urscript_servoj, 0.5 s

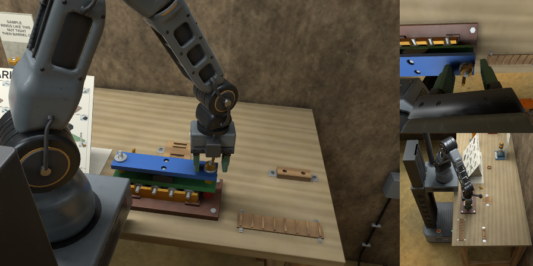R joints 53 19 130 0 31 119, 265 -271 974, 0 0 -100, 16 -99 0, 54. Torso joints 584. Base. Camera -349 -308 1522, 80 8 -60, 13 -99 3
servoj([0.9200, 0.3316, 2.2710, -0.0081, 0.5395, 2.0716])
rq_move(109)
set_torso([0.584])
set_base([0.000, 0.000, 0.0000])

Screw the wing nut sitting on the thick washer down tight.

servoj([0.9211, 0.3280, 2.2745, -0.0043, 0.5343, 0.9669])
set_base([0.000, 0.000, 0.0003])
